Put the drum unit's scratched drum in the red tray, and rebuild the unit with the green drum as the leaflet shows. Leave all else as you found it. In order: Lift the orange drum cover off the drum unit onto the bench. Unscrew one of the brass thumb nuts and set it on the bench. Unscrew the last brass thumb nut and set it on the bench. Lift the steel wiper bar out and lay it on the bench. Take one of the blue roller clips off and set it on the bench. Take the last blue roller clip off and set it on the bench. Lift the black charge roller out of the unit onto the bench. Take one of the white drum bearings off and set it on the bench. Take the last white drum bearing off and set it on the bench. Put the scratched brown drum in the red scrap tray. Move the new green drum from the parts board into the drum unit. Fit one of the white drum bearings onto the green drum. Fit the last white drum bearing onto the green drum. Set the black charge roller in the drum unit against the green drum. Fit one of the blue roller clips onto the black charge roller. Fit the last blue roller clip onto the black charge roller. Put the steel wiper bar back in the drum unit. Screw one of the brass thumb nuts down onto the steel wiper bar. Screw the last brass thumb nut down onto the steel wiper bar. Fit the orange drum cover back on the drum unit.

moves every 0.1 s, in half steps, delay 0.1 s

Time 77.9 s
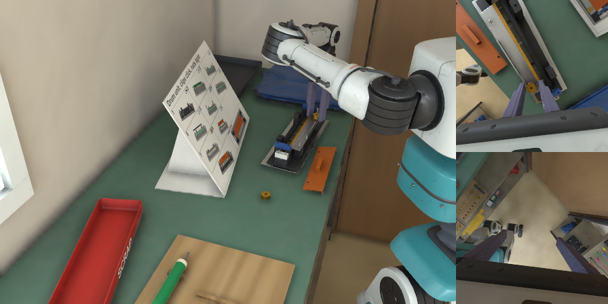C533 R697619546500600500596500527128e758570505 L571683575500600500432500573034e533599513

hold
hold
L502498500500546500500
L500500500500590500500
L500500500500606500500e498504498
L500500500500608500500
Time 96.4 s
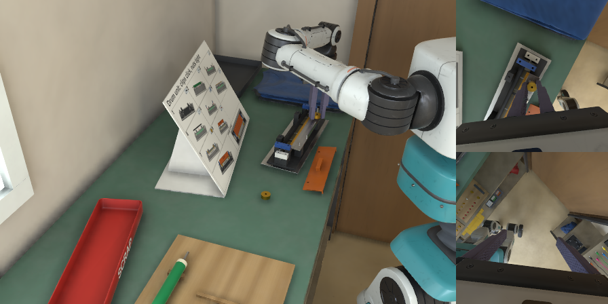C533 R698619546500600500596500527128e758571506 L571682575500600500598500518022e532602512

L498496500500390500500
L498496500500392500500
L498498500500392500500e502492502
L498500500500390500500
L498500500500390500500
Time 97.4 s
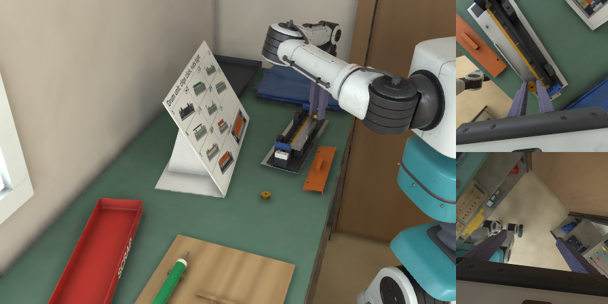C533 R698619546500600500596500527128e758570506 L571682575500600500435500576022e533599513

hold
hold
L498490500
L500480500500504502500
L504472497500524502500
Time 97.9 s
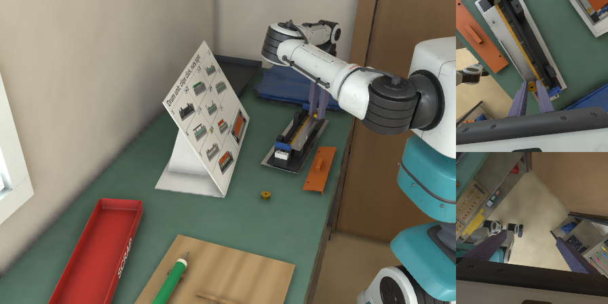C533 R697619546500600500596500527128e758570506 L571681575500600500432500573022e533599512

L513470494500546500500e502478498
L519478491500566500500
L525486488500580500500
L527494488498586500500
L524498486498586498500
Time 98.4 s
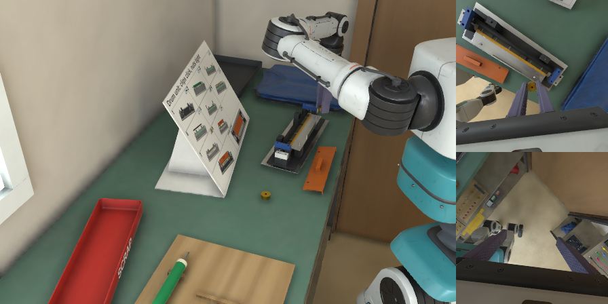C533 R697619546500600500596500527128e758571506 L575675573499600501480499598022e533596512

L523502489500586498500e502498502
L521502489500586500500
L521504491500588500500
L519510491500588500500
L517514492500586500500
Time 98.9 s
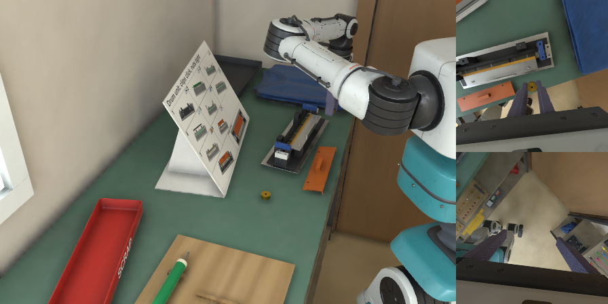C533 R698619546500600500596500527128e758571506 L581675570500600500551500586022e534597513

L515516492500586500500e502508502
L511520494500588500500e502508502
L510522497500588500500e505510503
L508526497500586500500
L506530497500582500500
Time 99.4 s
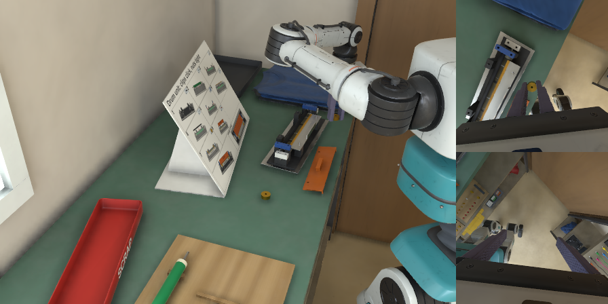C533 R697619546500600500596500527128e758571506 L585681569500600500599500512022e534600514

L504542497500568500500
L502550500500548500500
L500548500500524500500
L500538500
L500528500
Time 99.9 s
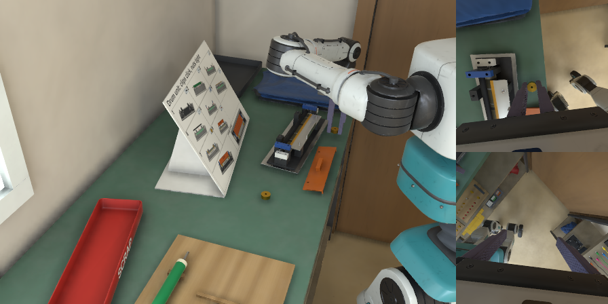C533 R697619546500600500596500527128e758571505 L585692568500600500595500468022e536607514

L498520500
Le502498502
L500502500
hold
L500502500500502500500
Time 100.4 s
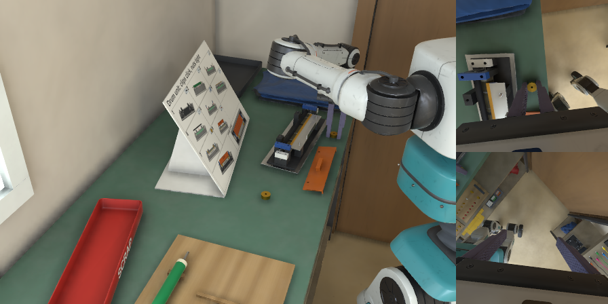C533 R697619546500600500596500527128e758571506 L585696568500600500595500468022e536609515

hold
hold
L500502500500500500512
L500500500
hold
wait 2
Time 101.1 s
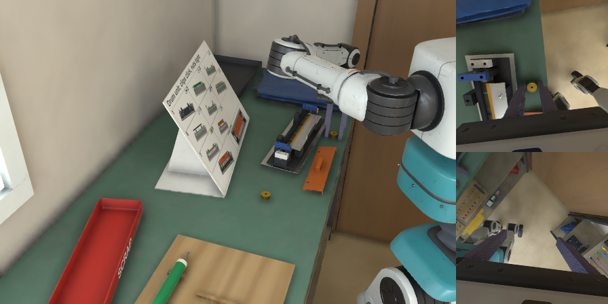C533 R697619546500600500596500527128e758571506 L585696568500600500594500467030e536609515

hold
hold
L500488500
L500472500
L500446500
L495428497500502500488
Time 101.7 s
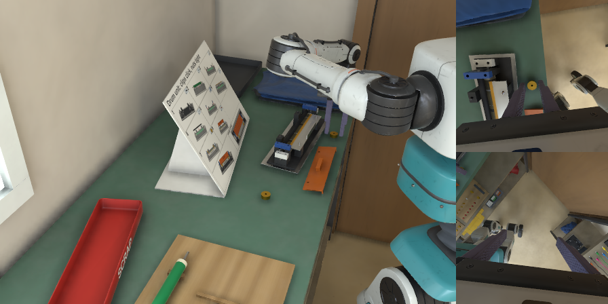C533 R697619546500600500596500527128e758571506 L585692568500600500594500467034e536607515

L480422487500504500500
L462432475500508500500e464460473
L440456462498510500500e450470459
L427482452498510500500e440488446
L427500452498508500500e444500445
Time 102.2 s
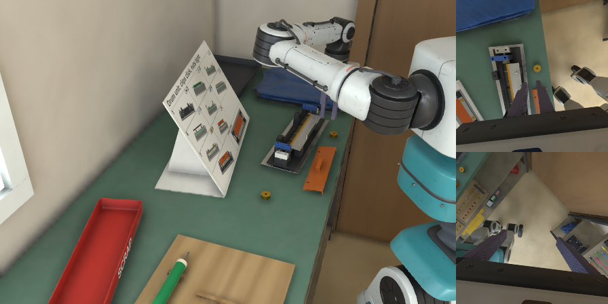C533 R698619546500600500596500527128e758570506 L575675562500600500592500461022e527598508

L440508462498506500500e457500454
L465512479e476504473
L486514490500502500500
L497510496
hold
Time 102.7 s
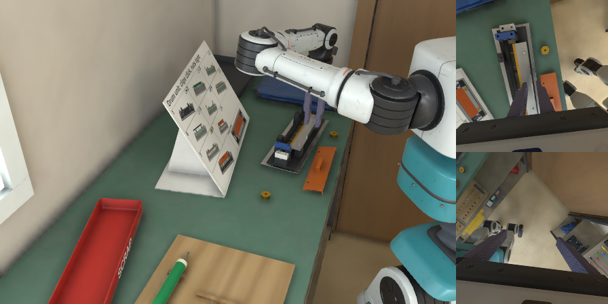C533 R697619546500600500596500527128e758570506 L564677555500600500590500457022e517599498

hold
hold
L500508502
L500516502
L500522500498500502500
L498522500
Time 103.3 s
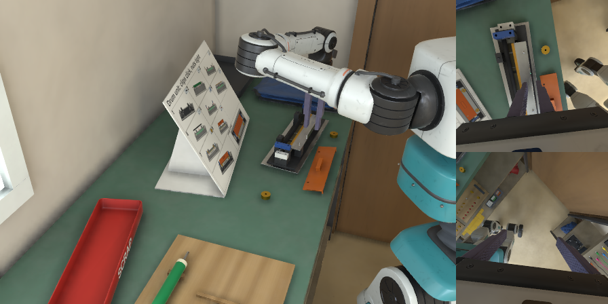C533 R697619546500600500596500527128e758570506 L564680555500600500590500457022e517600498

L500516500
L500510500
hold
hold
L500500500500500500478
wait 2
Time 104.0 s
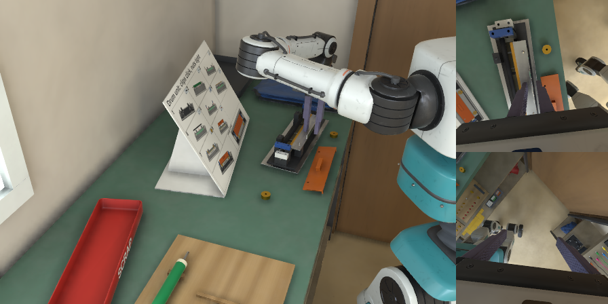C533 R697619546500600500596500527128e758570506 L564683555499600499590500457022e517602499

hold
hold
hold
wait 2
L500490500
L500478500
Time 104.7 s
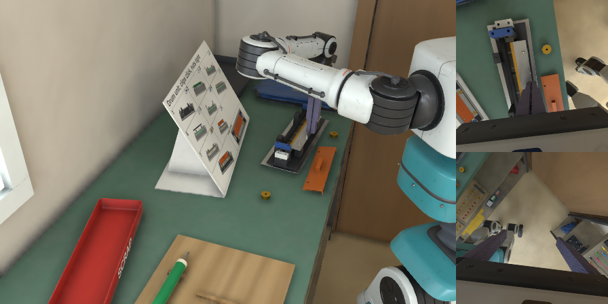C533 R697619546500600500596500527128e758570506 L564683555499600499590500457002e517602499

L500468500
L497464494
L482466474
L465474450500498500500e464484448
L449486428e453488426
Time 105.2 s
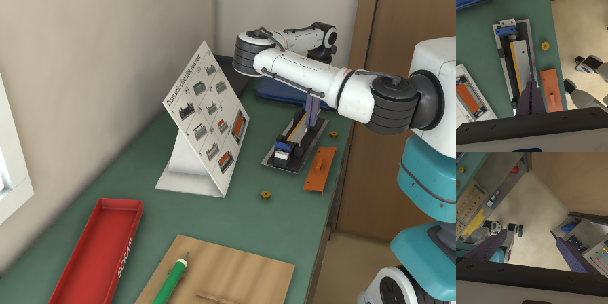C533 R698619546500600500596500527128e758570506 L562675551499600500590501457002e515598496

L442494415500496500500
L439498412
L439500410498496500500
L439500410498496500500
L437500410498496500500
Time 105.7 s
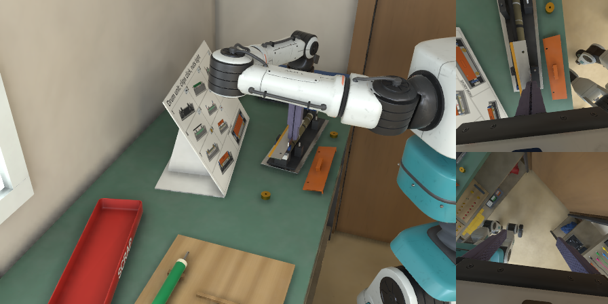C533 R697619546500600500596500527128e758571506 L545674528500600501592500461002e502598471

L437500410498496500500
L439500410498494500500
L439500410
L437500412498496500500
L437500412498496500500
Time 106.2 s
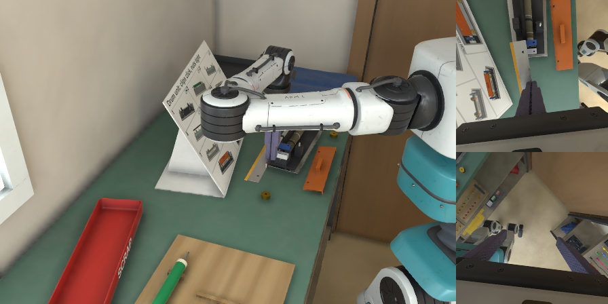C533 R697619546500600500596500527128e758571506 L528674504500600500593500464002e500604437

L439506414500496500500e541528389
L449522426e540526410
L464540446498498502500
L480562473
L493574491
